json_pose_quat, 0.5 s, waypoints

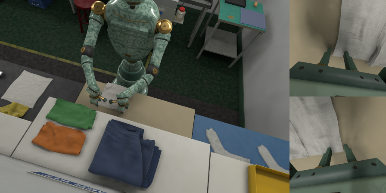R 588 -102 19, 0 1 -100, 100 1 0, 40. L 586 103 18, 0 0 -100, -100 0 0, 40. Base. Camera 1035 282 1198, -46 -3 -89, -27 96 10
{"right": {"position": [0.588, -0.102, 0.019], "rotation": [0.001, -0.704, -0.710, -0.003], "gripper": 0.040}, "left": {"position": [0.586, 0.103, 0.018], "rotation": [0.001, 0.706, -0.708, 0.001], "gripper": 0.040}, "base": [0.000, 0.000, 0.000]}

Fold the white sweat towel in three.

{"right": {"position": [0.588, -0.102, 0.013]}, "left": {"position": [0.586, 0.103, 0.013]}}
